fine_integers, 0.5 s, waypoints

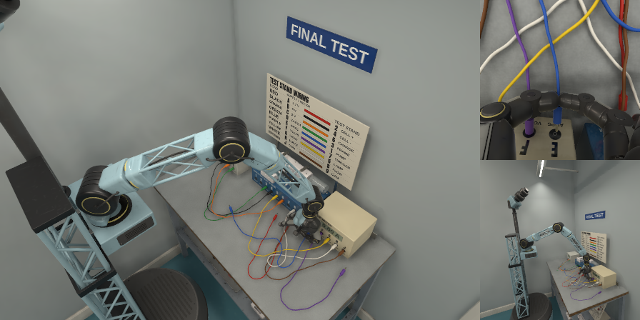R 696 -437 27, 2 1 -100, -7 100 0, 0, tips 0 -13 158, 30 121 160, 0 7 161, -30 120 161. Camera -35 -911 1326, 45 56 -69, 76 -65 -4
69631,-43715,2661,-1128,31167,82,0,0,-1270,15831,3034,12061,16038,0,727,16059,-3034,12042,16061

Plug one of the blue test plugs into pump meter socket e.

68638,-43747,2736,-757,31204,-2,0,0,-948,15626,3034,11998,16068,0,-53,15653,-3034,12066,15980
